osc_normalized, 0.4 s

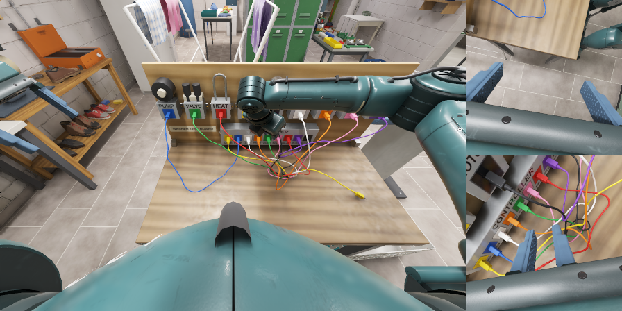R 505 -123 202, 38 -40 -84, -71 -70 1, 23. L 380 402 324, 0 -44 -90, -100 0 0, 110. Base. Head 0 49. Camera 107 0 543, 66 0 -75, 0 -100 0

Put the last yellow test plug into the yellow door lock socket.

[-0.133, -0.384, -0.108, -0.013, -0.008, -0.427, 0.58, 0.000, 0.000, 0.000, 0.000, 0.000, 0.000, -1.00, 0.000, 0.000, 0.000, 0.000, 0.000]
